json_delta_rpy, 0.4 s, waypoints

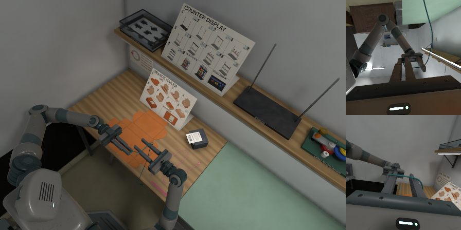R 520 -7 1242, 1 100 2, 100 -1 0, 43. L 468 22 1196, 0 -100 -1, 100 0 -7, 11. Base. Camera 137 -395 2308, 49 29 -82, 64 -76 11

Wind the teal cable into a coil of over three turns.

{"right": {"position": {"x": 1.1, "y": -78.2, "z": -3.7}, "rotation": {"roll": 1.3, "pitch": -14.8, "yaw": 1.3}, "grip": 0.30}, "left": {"position": {"x": -42.4, "y": 59.2, "z": 50.7}, "rotation": {"roll": 0.0, "pitch": 0.0, "yaw": -0.2}, "grip": 0.00}}
